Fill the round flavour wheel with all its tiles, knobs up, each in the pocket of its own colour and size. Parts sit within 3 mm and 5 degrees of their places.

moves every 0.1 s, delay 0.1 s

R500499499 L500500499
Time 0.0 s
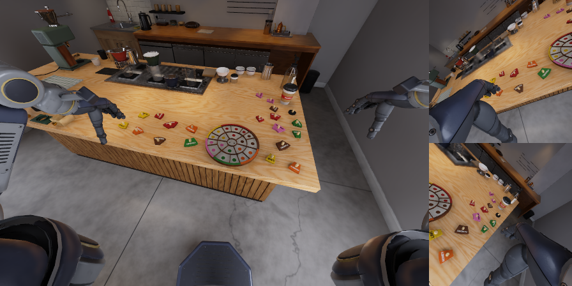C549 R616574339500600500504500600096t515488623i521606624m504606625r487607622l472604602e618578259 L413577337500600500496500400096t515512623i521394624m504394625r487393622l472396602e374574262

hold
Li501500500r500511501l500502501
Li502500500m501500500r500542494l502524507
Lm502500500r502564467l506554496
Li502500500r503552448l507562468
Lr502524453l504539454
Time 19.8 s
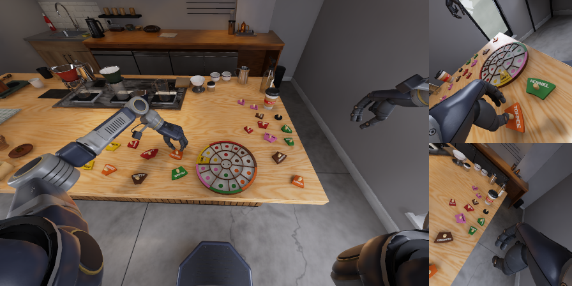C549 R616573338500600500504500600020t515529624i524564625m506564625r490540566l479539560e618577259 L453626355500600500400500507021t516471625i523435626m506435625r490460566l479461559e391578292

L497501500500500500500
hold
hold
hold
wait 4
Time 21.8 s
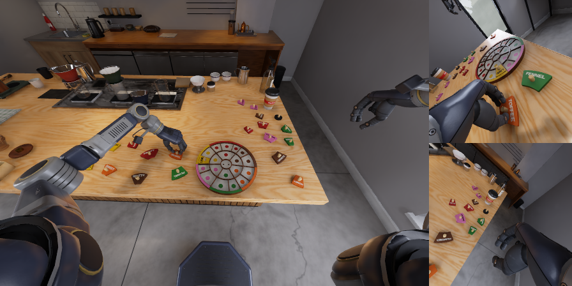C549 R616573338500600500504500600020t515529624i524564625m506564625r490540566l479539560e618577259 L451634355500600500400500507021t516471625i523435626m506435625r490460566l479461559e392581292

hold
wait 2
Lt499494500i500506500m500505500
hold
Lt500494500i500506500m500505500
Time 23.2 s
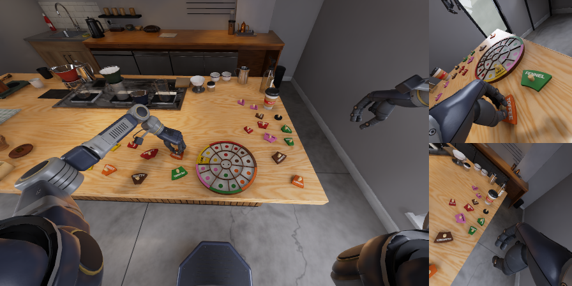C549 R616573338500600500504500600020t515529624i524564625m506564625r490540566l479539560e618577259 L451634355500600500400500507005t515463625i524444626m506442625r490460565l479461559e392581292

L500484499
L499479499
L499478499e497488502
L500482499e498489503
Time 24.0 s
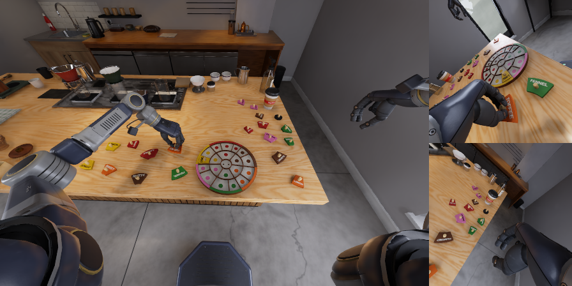C549 R616573338500600500504500600020t515529624i524564625m506564625r490540566l479539560e618577259 L451622355500600500400500507005t515463625i524444626m506442625r490459565l478461558e390575293

hold
L507499496500495500500
L517498493500489500500
L530498489500484500500e497502495
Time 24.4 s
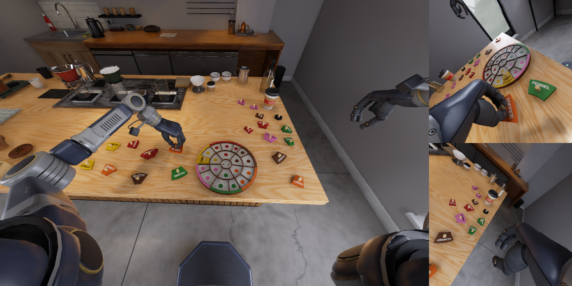C549 R616573338500600500504500600020t515529624i524564625m506564625r490540566l479539560e618577259 L453622354500600500400500501005t515463625i524444626m506442625r490459565l478461558e390576292

L542499485500480500500e498500497
L548500483501477500500e501498502
L549499483501477500500e504496507
L549499483500477499500e510491515
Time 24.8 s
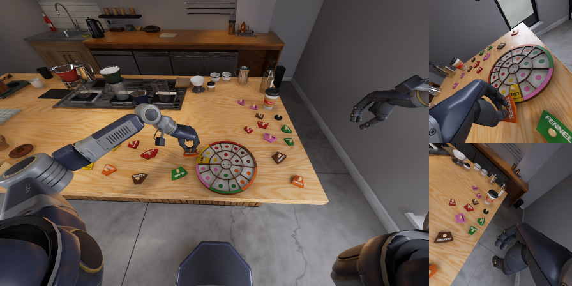C549 R616573338500600500504500600020t515529624i524564625m506564625r490540566l479539560e618577259 L472622348499600500404499471005t515463625i524444626m506442625r490459565l478461558e389576291

L549499483500476499500
L548499483500476499500
L548499483500477499500
L548499483500477500500
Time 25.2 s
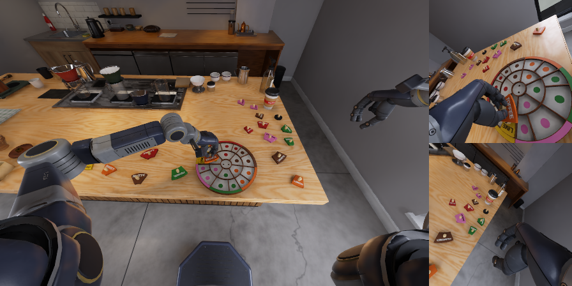C549 R616573338500600500504500600020t515529624i524564625m506564625r490540566l479539560e618577259 L494621341500600500420500440005t515463625i524444626m506442625r490459565l478461558e396572300

L548500483500476500500
L548501484500476499500e559506526
L547502484500476499500e565503522
L547503484501476500500
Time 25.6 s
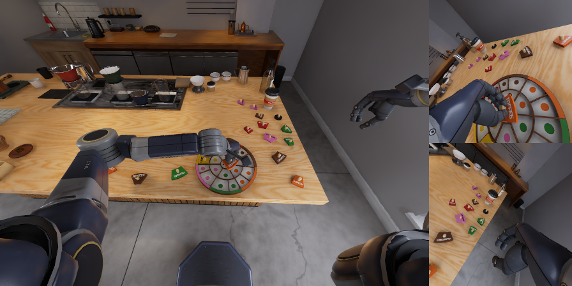C549 R616573338500600500504500600020t515529624i524564625m506564625r490540566l479539560e618577259 L516622334500600500446500416005t515463625i524444626m506442625r490459565l478461558e418574312

L544504484501478500500
L532504487500483499500
L518503492500489499500
L506501496500495500500
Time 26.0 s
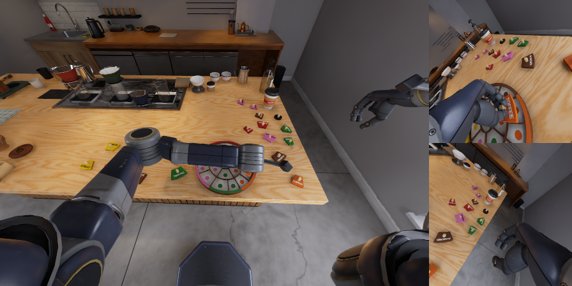C549 R616573338500600500504500600020t515529624i524564625m506564625r490540566l479539560e617577259 L532624328500600500474500404005t515463625i524444626m506442625r490459565l478461558e445577316

hold
hold
hold
hold
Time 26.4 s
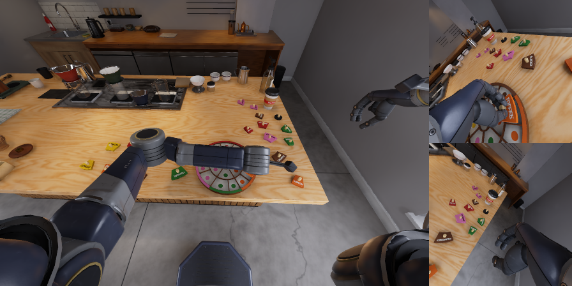C549 R616573338500600500504500600020t515529624i524564625m506564625r490540566l479539560e618577259 L533624328500600500476500403005t515463625i524444626m506442625r490459565l478461558e449577316

L499501500
L497503500500499500500
L496506500
L497509500e498501500
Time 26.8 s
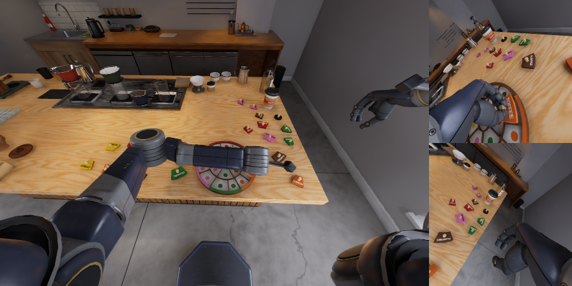C549 R616573338500600500504500600020t515529624i524564625m506564625r490540566l479539560e618577259 L533625328500600500477500403005t515463625i524444626m506442625r490459565l478461558e449578316

L498510500
L499509500
L499507499
L499506498
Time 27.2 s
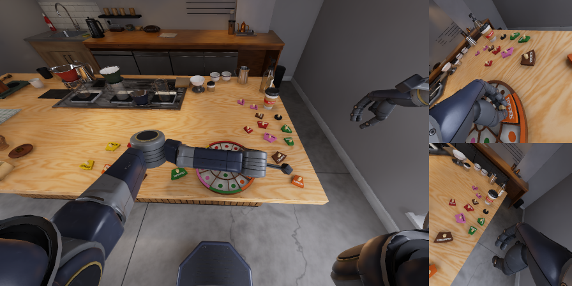C549 R616573338500600500504500600020t515529624i524564625m506564625r490540566l479539560e618577259 L533630328500600500477500403005t515463625i524444626m506442625r490459565l478461558e448579315

L499505499
L499504499
L499503499
L499502499
